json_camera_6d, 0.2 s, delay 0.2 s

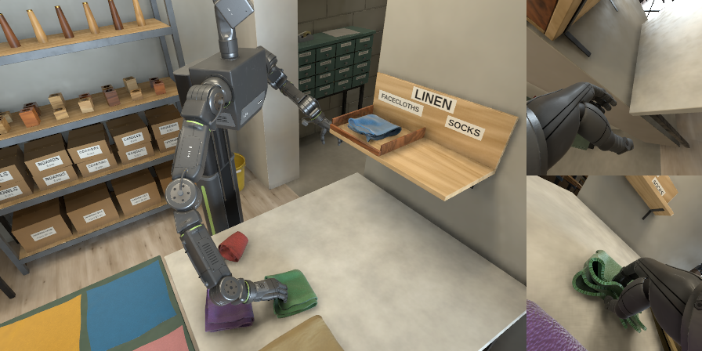R 38 380 992, 37 67 64, 86 -51 4, 15, tips 14 31 101, 17 57 104, 3 59 104, -10 58 102, -23 59 92. L 314 -152 1455, 20 83 53, -88 -9 46, 60, tips 13 -3 104, 18 -76 105, 3 -75 105, -11 -76 102, -23 -77 91. Base. Camera 907, -8 -81 -58
{"right": {"position": [0.038, 0.380, 0.992], "rotation": [-0.358, -0.531, 0.768, 0.857, -0.514, 0.044], "gripper": 0.015, "thumb": [0.014, 0.031, 0.101], "index": [0.017, 0.057, 0.104], "middle": [0.003, 0.059, 0.104], "ring": [-0.010, 0.058, 0.102], "little": [-0.023, 0.059, 0.092]}, "left": {"position": [0.314, -0.152, 1.455], "rotation": [-0.427, 0.558, -0.712, -0.883, -0.085, 0.463], "gripper": 0.060, "thumb": [0.013, -0.003, 0.104], "index": [0.018, -0.076, 0.105], "middle": [0.003, -0.075, 0.105], "ring": [-0.011, -0.076, 0.102], "little": [-0.023, -0.077, 0.091]}, "base": [0.000, 0.000, 0.000]}

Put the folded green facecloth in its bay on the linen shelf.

{"right": {"position": [0.041, 0.380, 0.994], "rotation": [-0.353, -0.530, 0.771, 0.827, -0.563, -0.009], "gripper": 0.000, "thumb": [0.014, 0.036, 0.100], "index": [0.017, 0.050, 0.103], "middle": [0.003, 0.053, 0.104], "ring": [-0.011, 0.052, 0.102], "little": [-0.023, 0.055, 0.092]}, "left": {"position": [0.314, -0.152, 1.454], "rotation": [-0.427, 0.557, -0.712, -0.883, -0.086, 0.462], "gripper": 0.060, "thumb": [0.013, -0.004, 0.104], "index": [0.018, -0.075, 0.105], "middle": [0.003, -0.075, 0.105], "ring": [-0.011, -0.075, 0.102], "little": [-0.023, -0.077, 0.091]}, "base": [0.000, 0.000, 0.000]}
